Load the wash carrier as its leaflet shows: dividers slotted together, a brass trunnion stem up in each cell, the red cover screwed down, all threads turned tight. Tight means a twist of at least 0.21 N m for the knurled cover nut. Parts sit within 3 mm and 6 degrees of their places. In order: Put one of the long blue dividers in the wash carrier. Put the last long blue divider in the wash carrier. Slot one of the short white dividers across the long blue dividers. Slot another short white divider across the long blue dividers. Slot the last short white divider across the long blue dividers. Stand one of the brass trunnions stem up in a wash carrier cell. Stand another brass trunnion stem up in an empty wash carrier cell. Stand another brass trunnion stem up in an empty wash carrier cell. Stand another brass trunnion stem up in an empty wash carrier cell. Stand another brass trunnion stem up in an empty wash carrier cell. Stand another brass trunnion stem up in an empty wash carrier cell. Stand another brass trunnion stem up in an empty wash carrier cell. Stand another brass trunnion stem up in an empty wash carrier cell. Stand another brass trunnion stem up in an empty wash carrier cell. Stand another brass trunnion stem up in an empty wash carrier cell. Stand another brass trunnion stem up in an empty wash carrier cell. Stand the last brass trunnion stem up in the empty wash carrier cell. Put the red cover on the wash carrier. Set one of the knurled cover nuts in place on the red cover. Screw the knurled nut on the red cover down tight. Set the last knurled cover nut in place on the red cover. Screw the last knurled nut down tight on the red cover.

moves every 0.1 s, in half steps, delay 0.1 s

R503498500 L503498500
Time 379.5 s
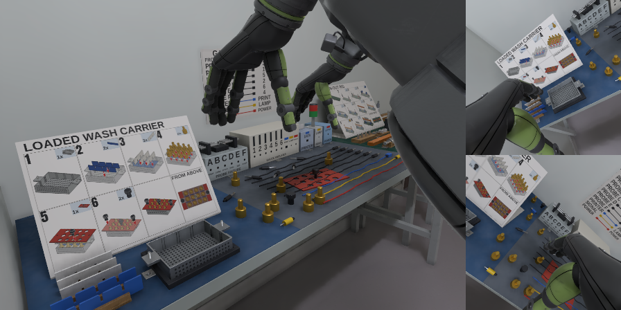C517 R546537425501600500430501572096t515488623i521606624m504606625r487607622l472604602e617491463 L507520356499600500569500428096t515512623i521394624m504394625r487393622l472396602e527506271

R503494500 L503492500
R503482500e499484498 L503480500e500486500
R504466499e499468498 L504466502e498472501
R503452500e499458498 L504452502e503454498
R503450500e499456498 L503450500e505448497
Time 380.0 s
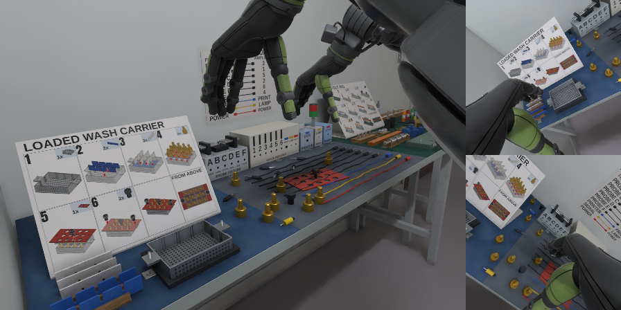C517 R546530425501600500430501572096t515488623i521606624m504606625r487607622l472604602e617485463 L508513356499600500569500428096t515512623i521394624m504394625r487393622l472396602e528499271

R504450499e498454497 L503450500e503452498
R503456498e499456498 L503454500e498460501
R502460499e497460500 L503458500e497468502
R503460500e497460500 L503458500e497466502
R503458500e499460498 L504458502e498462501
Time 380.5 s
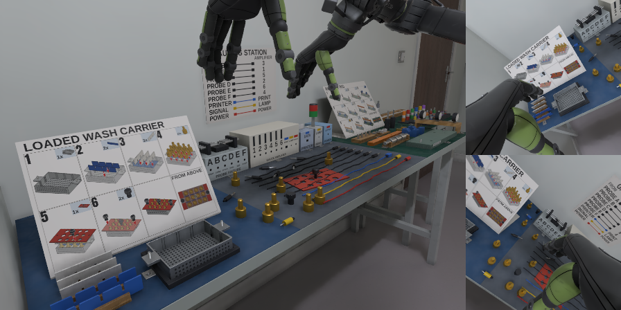C517 R546518425501600500430501572096t515488623i521606624m504606625r487607622l472604602e617473463 L507501356499600500569500428096t515512623i521394624m504394625r487393622l472396602e529487271

R503460500e499462498 L506458501e500464500
R504462499e497464500 L504462499e498468501
R504470499e496466501 L503470500e488484504
L503486500e487500506
hold
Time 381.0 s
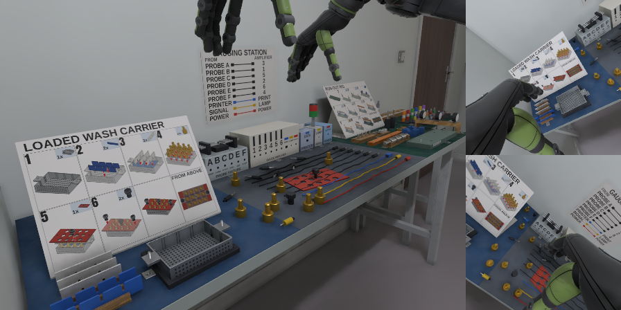C517 R546510425501600500430501572096t515488623i521606624m504606625r487607622l472604602e617465463 L507493356499600500569500428096t515512623i521394624m504394625r487393622l472396602e528480271

hold
hold
hold
hold
B505497492
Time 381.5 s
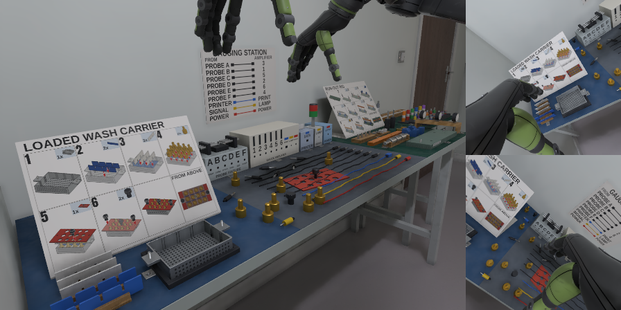C517 R546510425501600500430501572096t515488623i521606624m504606625r487607622l472604602e617465463 L508493356499600500569500428096t515512623i521394624m504394625r487393622l472396602e527480271

B514491477
B524483460
B532477447
B537473438
B540472434
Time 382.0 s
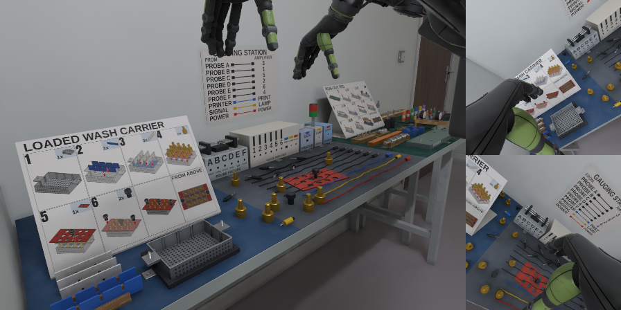C517 R556510454501600499443501582096t515488623i521606624m504606625r487607622l472604602e633465481 L507493392499600500557500418096t515512623i521394624m504394625r487393622l472396602e514478304

B538472436
B534475443
B527481455
B518488470
B507495487
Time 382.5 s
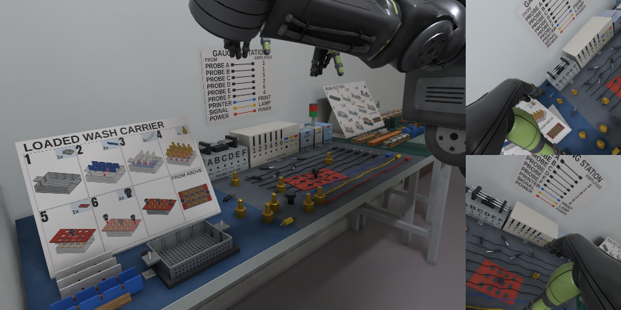C517 R573511487501600499459501591096t515488623i521606624m504606625r487607622l472604602e651464496 L513493435499600500541500409096t515512623i521394624m504394625r487393622l472396602e503481344

hold
hold
hold
L502500506
hold
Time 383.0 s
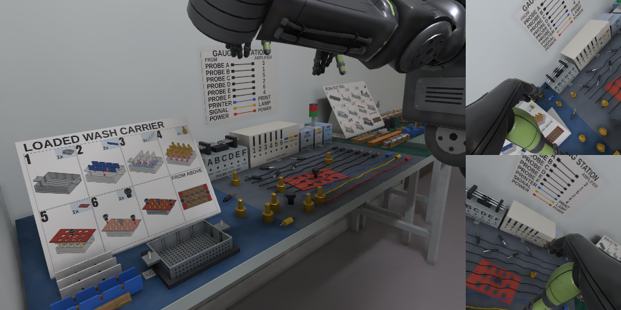C517 R573510486501600499460501591096t515488623i521606624m504606625r487607622l472604602e653465498 L513493435499600500540501408096t515512623i521394624m504394625r487393622l472396602e503480349

hold
hold
hold
hold
hold
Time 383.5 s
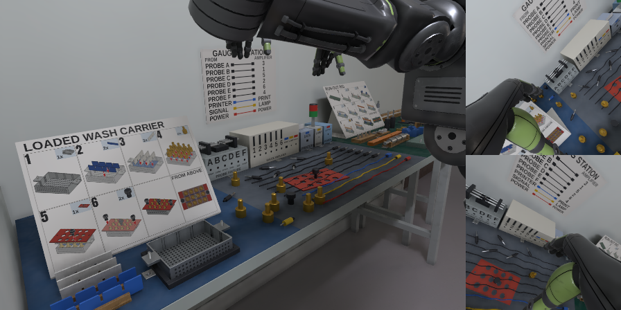C517 R574510487501600499460501592096t515488623i521606624m504606625r487607622l472604602e653465498 L514493436499600500540500408096t515512623i521394624m504394625r487393622l472396602e503480349

Lr500501500
Li501500500m501500500r500518501l500505503
Li502500500r501547490l503533506
Lm502500500r502563461l507560489
Li502500500r502545449l507558460
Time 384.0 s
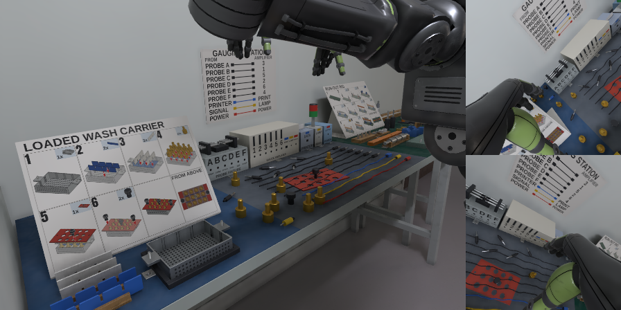C517 R574510487501600499460501592096t515488623i521606624m504606625r487607622l472604602e653465498 L514493436499600500540500408096t515512623i523395624m505394625r488441611l476430608e503480349

Lr501519456l502531454
Lr501503480l501507471
Lr501501494l500499489
Lr500500498l501499496
Le494512509
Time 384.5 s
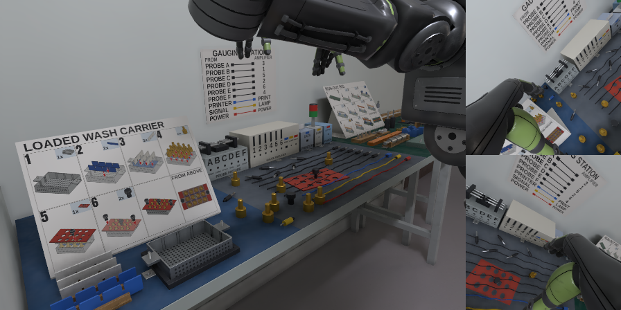C517 R574510487501600499460501592096t515488623i521606624m504606625r487607622l472604602e653465498 L514493436499600500540500408096t515512623i524395624m506394625r490460567l478461561e503480349

Ll501500498e487528519
Le488526521
L502498499
Le495514511
hold
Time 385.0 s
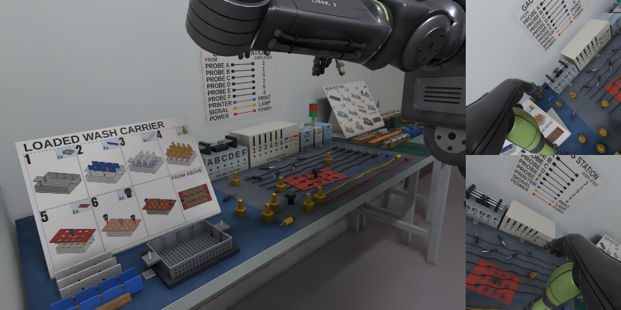C517 R574510487501600499460501592096t515488623i521606624m504606625r487607622l472604602e653465498 L513493436499600500539500408096t515512623i524395624m506394625r490460566l479461560e500485353

R504498499 L503498498
Le496512505
hold
L502500499
hold
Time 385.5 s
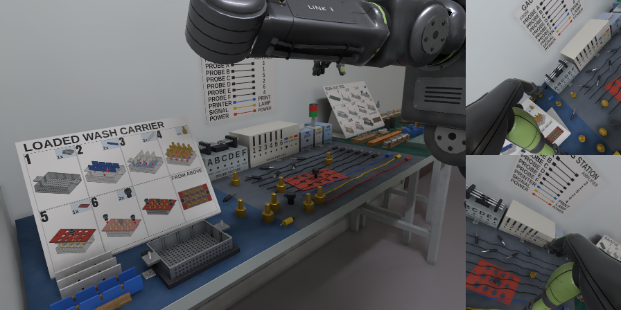C517 R574510487501600499460501592096t515488623i521606624m504606625r487607622l472604602e654465498 L513493436499600500539500408096t515512623i524395624m506394625r490460566l479461559e500487354

L503496498500498500500
Le497506502
hold
hold
hold
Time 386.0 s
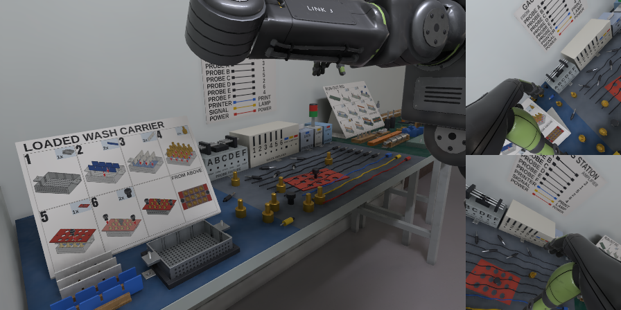C517 R574510487501600499460501592096t515488623i521606624m504606625r487607622l472604602e654465498 L514493436499600500540500408096t515512623i524395624m506394625r490460566l479461559e499487355

hold
L492510486t500489501i500515501m500512500
L480524472501498502500
L468536461503496500500t500487501i500513500m500512500
L459542453503496500500t500488500i500510500m500512500
L455550446501496502500t500487500i500512500m500512500e525614490
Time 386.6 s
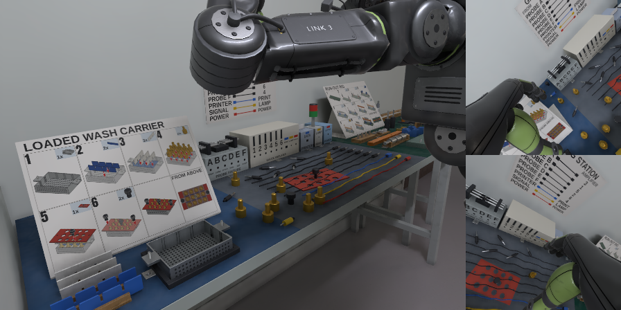C517 R574510487501600499460501592096t515488623i521606624m504606625r487607622l472604602e653465498 L508499430499600501542502409076t515500624i524410625m506407625r490460566l479461559e501506354

L451556441502494503500t500488500i500512500m500512500e540602474
L449556438502494503500t500489500i500511500m500512500e551582454
L449556438501494502500t500489500i500512500m500512500e557564442
L449556438501494502500t500490500i500512500m500512500e561546437
L449554438501494504500t500491500i500513500m500512500e561540445
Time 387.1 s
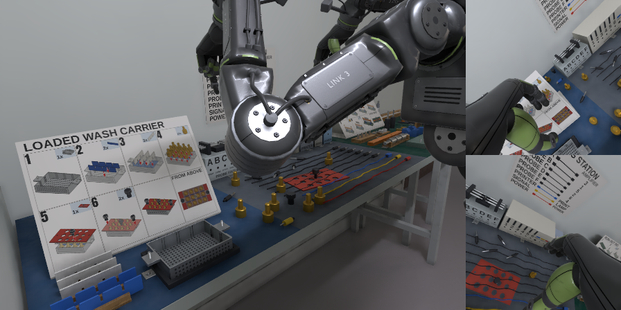C517 R574511487501600499460501592096t515488623i521606624m504606625r487607622l472604602e654465498 L495514415499600504545504411043t515483624i524427626m506424625r490460566l479461559e511526345

L447554439501494504500t500490500i500506500m500512500e558542461
L449556441502494503500t500490500i500506500m500506500
L449558441t500491500m500505500
L449556441501496502500t501491497i499508498m500505498r500500499
L449554438502494503500t500497500i500501500m500502500
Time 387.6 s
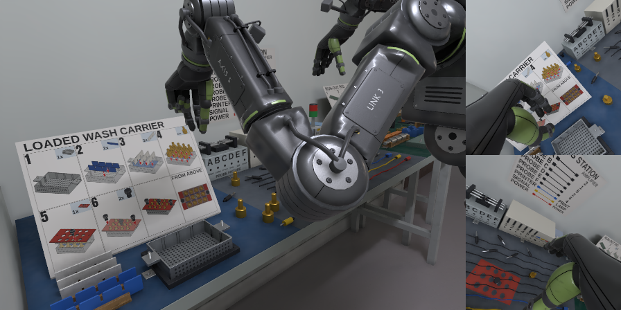C517 R574510487501600499460501592096t515488623i521606624m504606625r487607622l472604602e654465498 L478532397496600506550507414013t515468625i524440626m506439626r490460566l479461559e529539335

L449556438502494503500t501491497i499504498m500505498r500500499l500500499
L450556440502494503500t499502502i500497501m500499501r501500500l500499500
L449556441502494503500t499502501
L449556441502496503500r500500501l500500501
L449556441502496503500
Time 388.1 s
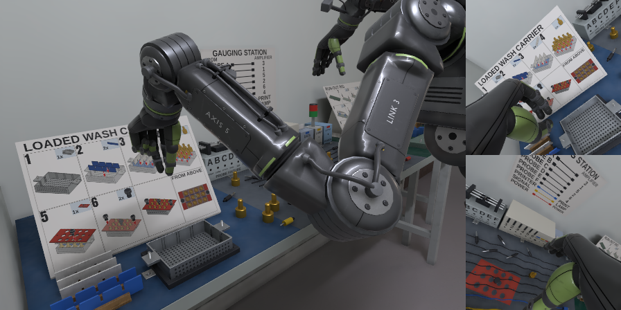C517 R574510487501600499460501592096t515488623i521606624m504606625r487607622l472604602e654465498 L464546382494599508554510416008t515464624i523442625m506442625r491460566l479461559e535543334

L449554441502494503500
L451554441501494502500
L451554441501494502500
L449556441502494503500
L449556441502494503500
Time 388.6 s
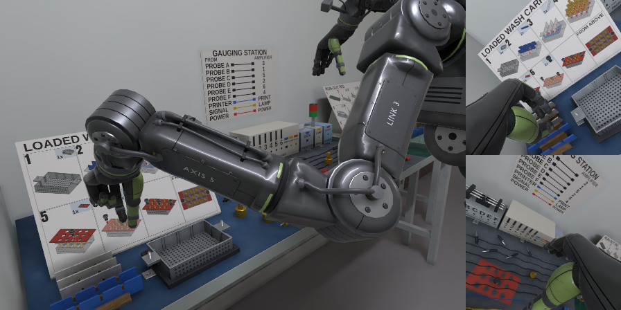C517 R574510487501600499460501592096t515488623i521606624m504606625r487607622l472604602e654465498 L448564364492599511558513420010t515466625i523441626m506441625r490460566l478461560e534543336

L451556444502496503500
L457556452502496503500
L464558459
L479552473500496503500
L492540489
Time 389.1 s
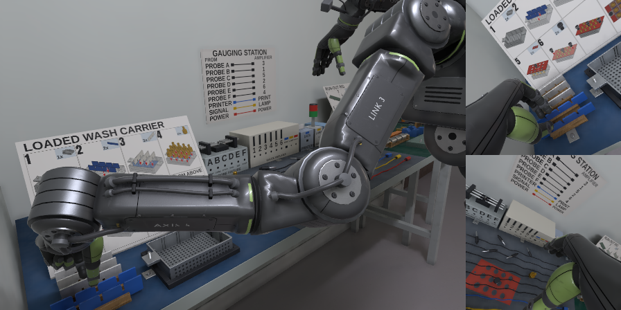C517 R574510487501600499460501592096t515488623i521606624m504606625r487607622l472604602e654465498 L436581350491599513561516422010t515466625i523441626m506441625r490460566l478461560e526540340

L500522497
hold
L503498500
hold
L501498502
L498502511
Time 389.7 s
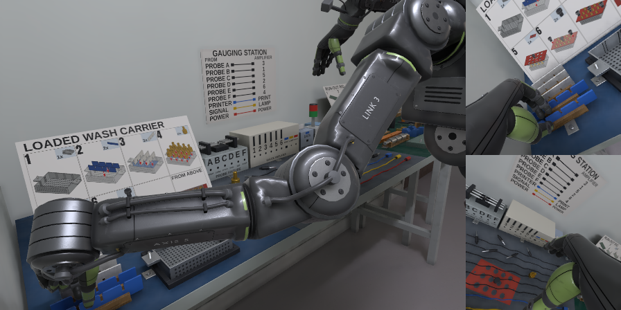C517 R574510487501600499460501592096t515488623i521606624m504606625r487607622l472604602e654465498 L435586350490599512562516423010t515466625i523441626m506441625r490460566l478461560e525540340

L498508518501502502500
L500510514
L502512506
L503514500
L504514499498500501500
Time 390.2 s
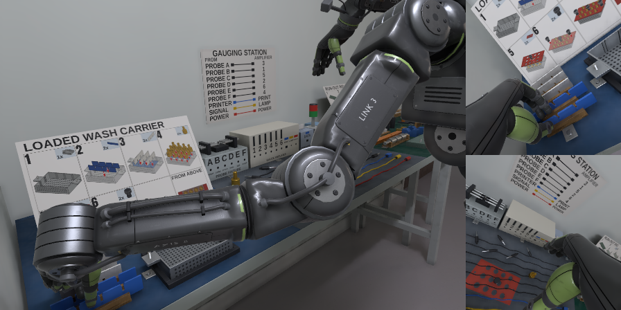C517 R574510487501600499460501592096t515488623i521606624m504606625r487607622l472604602e654465498 L434589353489599513561517422010t515466625i523441626m506441625r490460566l478461560e524541343

L504508499
L503500500
hold
hold
hold
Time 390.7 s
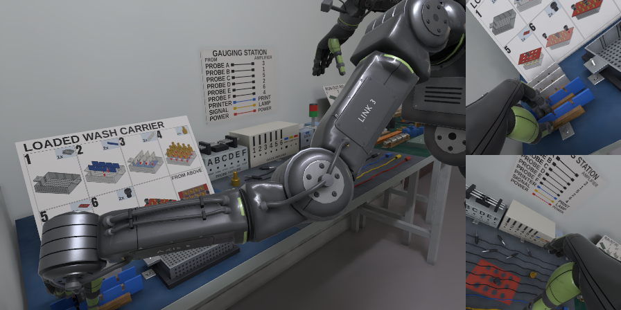C517 R574510487501600499460501592096t515488623i521606624m504606625r487607622l472604602e654465498 L434591353489599512561516422010t515466625i523441626m506441625r490460566l478461560e525541343

hold
hold
L504494499
hold
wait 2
Lt500494500i500505500m500505500
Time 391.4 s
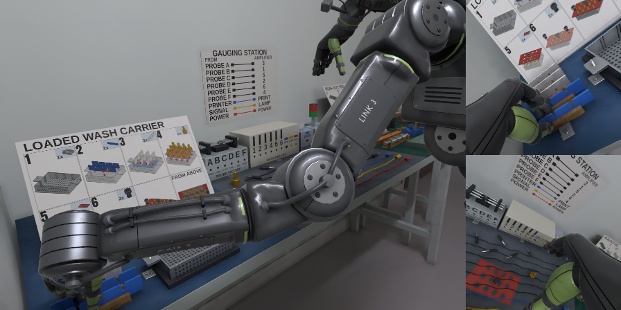C517 R574510487501600499460501592096t515488623i521606624m504606625r487607622l472604602e654465498 L435591353489599512561516422010t515466625i523441626m506441625r490460566l478461560e525542343

Li500506500
Lt500494500i500506500m500506500
Lt500495500i500506500m500505500
Lt501495498i500503499m500502499r500500499l501500499
Lt501490496i499504497m500503497r500500497l501500497
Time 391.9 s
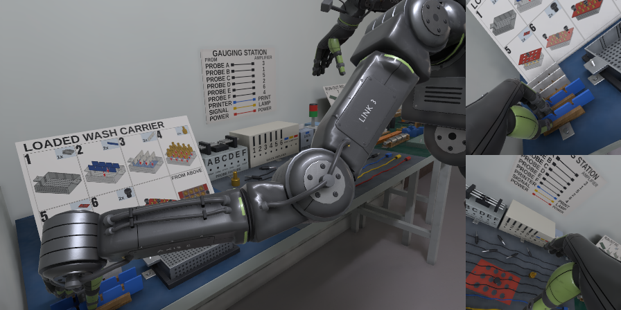C517 R574510487501600499460501592096t515488623i521606624m504606625r487607622l472604602e654465498 L435591353489599512561516422000t515461625i524446626m506446626r490460566l478461560e525542343

L503494500t502486494i498505497m500505496
L503476500r500500497
L504456499i498507498r500500497l501500497
L512438506m499506497
L522430517t501488496r500500497
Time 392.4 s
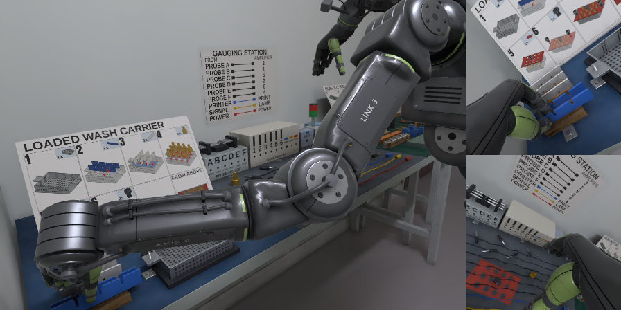C517 R574510487501600499460501592096t515488623i521606624m504606625r487607622l472604602e654465498 L435584353489599512561516422000t515459624i523446626m507446625r490460562l479461556e527541340

L544446538500500503500i499507497r500500497l500500498
L566468556
L577486568500500503500r500499497l500499498
L578494570
L578498570498500501500
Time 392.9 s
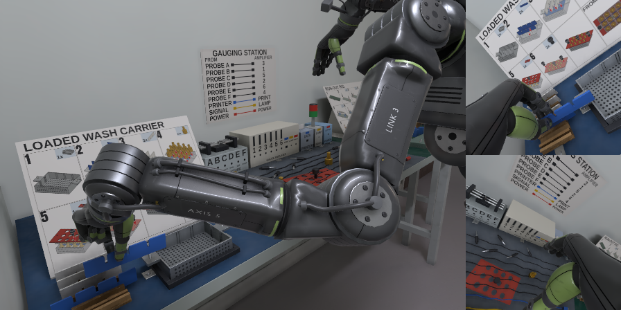C517 R574510487501600499460501592096t515488623i521606624m504606625r487607622l472604602e654465498 L450575366486598510560517422000t515460624i524447625m506446625r490460558l479460553e543551338

L577498568500500503500r499499499l500499499
L573500566500500503500
L566504559
L549514541500500500500r500499499l500499499
L529524524
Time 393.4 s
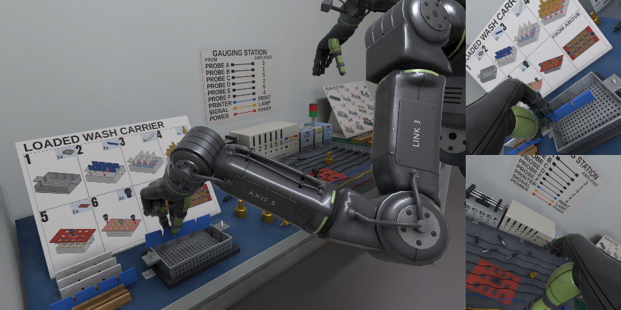C517 R574510487501600499460501592096t515488623i521606624m504606625r487607622l472604602e654465498 L468576384484598509560517422000t515460624i524447625m506446625r490459557l478459552e557559341

L512518511
L504506502r500498499
hold
hold
L500496500495498496500
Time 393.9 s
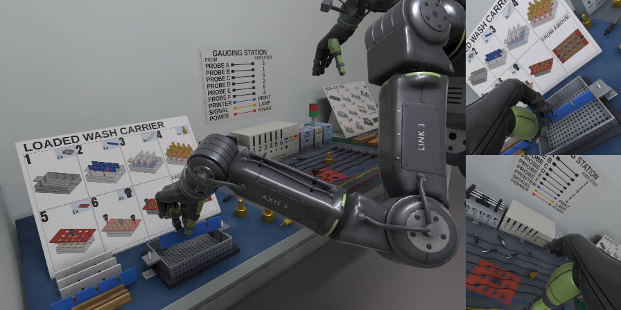C517 R574510487501600499460501592096t515488623i521606624m504606625r487607622l472604602e653465498 L471579386485598509561517422000t515460624i524447625m506446625r490457556l478458551e559560342

L500498503493496493500
L500506503494496495500
L500512500
L502512499
L504508499
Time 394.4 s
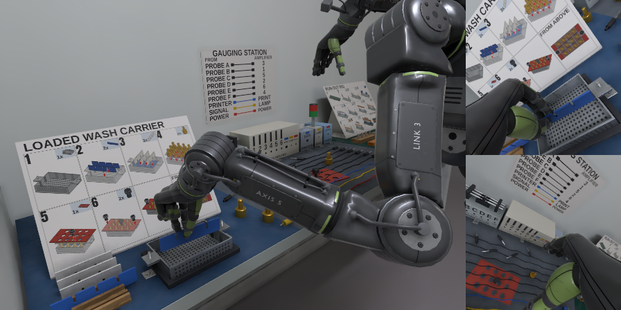C517 R574510487501600499460501592096t515488623i521606624m504606625r487607622l472604602e654465498 L470581386488599504563511423000t515460624i524447625m506446625r490457556l478458551e557560342

L504506499
L503506500
L504504502
L506502501
L503502500503500498500
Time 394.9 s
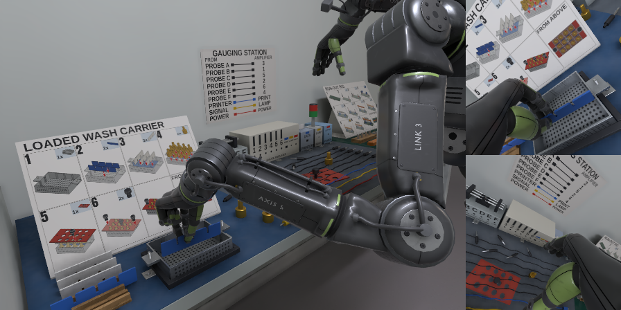C517 R574510487501600499460501592096t515488623i521606624m504606625r487607622l472604602e654465498 L471584387488599505563511423000t515460624i524447625m506446625r490457556l478458551e559560343

L500502497505500494500
L500502497505500494500
L500502497504500495500t503487496m500506498
L500504497
hold
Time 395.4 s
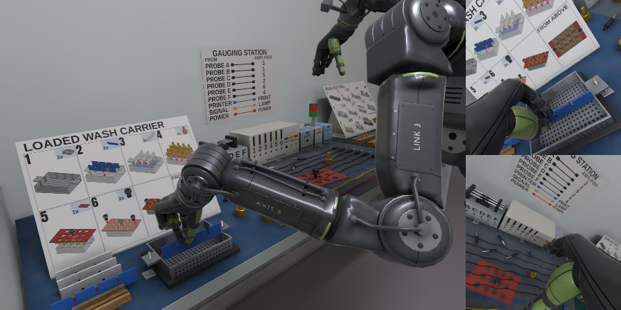C517 R574510487501600499460501592096t515488623i521606624m504606625r487607622l472604602e654465498 L470585386493599508563511423000t515460624i524447625m507446625r490457556l478458551e557560343

L502500499
hold
hold
hold
L503500500498500501500
L503504500495502503500
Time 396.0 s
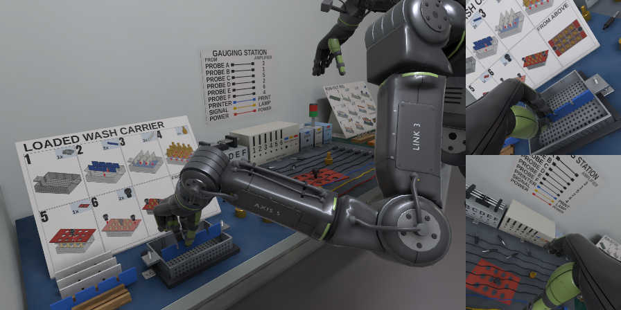C517 R574510487501600499460501592096t515488623i521606624m504606625r487607622l472604602e654465498 L470586386493599508563511423000t515460624i524447625m507446626r490457556l478458551e557560343

L503510500
L502512499498500501500
L502514499
L503514500
L503512500
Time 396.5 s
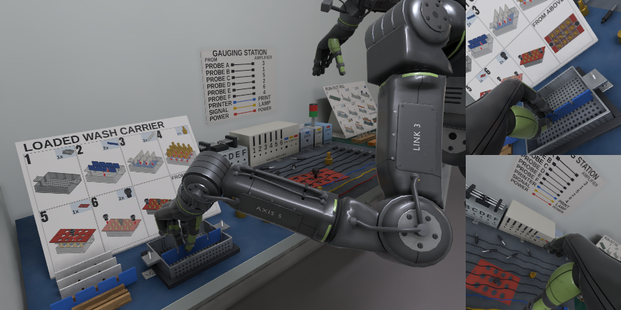C517 R574510487501600499460501592096t515488623i521606624m504606625r487607622l472604602e654465498 L470590386492599506563510423000t515460624i524446625m507446626r490457556l478458551e558561344

L502508499
L502504499
hold
hold
hold
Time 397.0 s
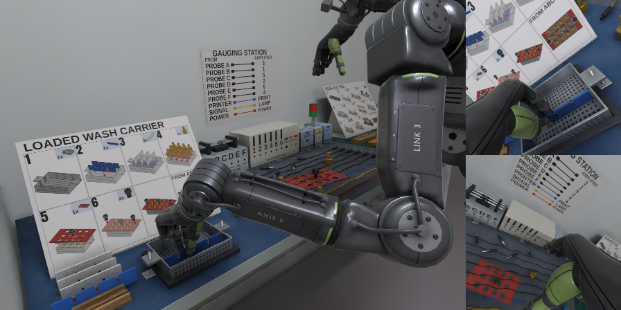C517 R574510487501600499460501592096t515488623i521606624m504606625r487607622l472604602e654465498 L470591386491599506563510423000t515460624i524447625m507446626r490457556l478458551e559561344

hold
hold
L502500499
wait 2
Lt501493498i499503499m499503498
Lt501500500i500501500m500501500
Lt500502500i500498500m500498500
L503496498t500504500i500496500m500496500
L503480498t500505500i500494500m500494500r500501502l500501501
L499460498i500495500m500496500r500504503l501503503
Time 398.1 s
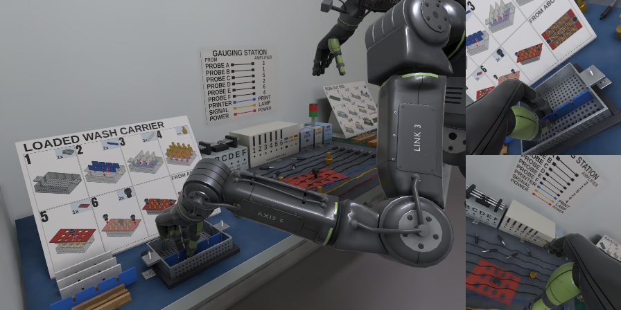C517 R574510487501600499460501592096t515488623i521606624m504606625r487607622l472604602e653465498 L470590386492599506563510423006t515463625i524443625m507442625r490457556l478458551e558561343

L482446488i500498500r500501505l500501504
L464446474503502500500r500501504l500501503
L444462459m500501500r500500507l500499504
L427480449504500502500r500501505l501501505
L419490444504500502500r500500504
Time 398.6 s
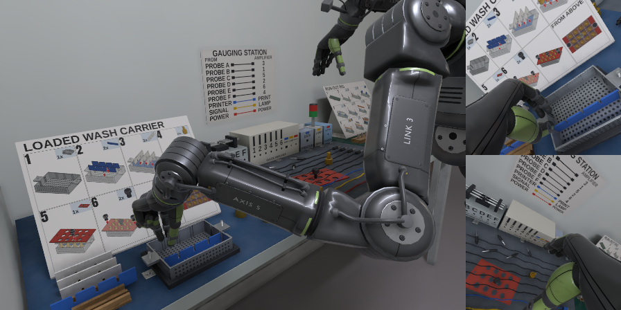C517 R574510487501600499460501592096t515488623i521606624m504606625r487607622l472604602e653465498 L458580378491599508562512423011t515466625i524440625m507441626r490460564l478460557e546554340

L421494443502502503500
L422496445502502503500r500500501
L423498447502500503500
L428506450502500503500
L439516455
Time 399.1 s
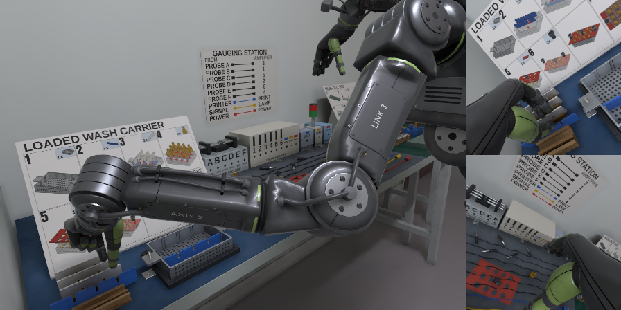C517 R574510487501600499460501592096t515488623i521606624m504606625r487607622l472604602e654465498 L436580363490599511561515422010t515466625i524440625m507441626r490460566l479461559e528543341

L461528469501500502500
L482532485
L497522495
hold
hold
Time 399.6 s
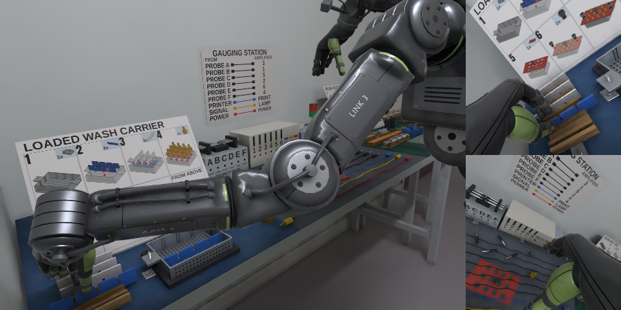C517 R574510487501600499460501592096t515488623i521606624m504606625r487607622l472604602e654465498 L430586358489599512561516422010t515466625i524440625m507441626r490460566l479461559e521539345

hold
L503508498
L503518498
L503520500
L503518500
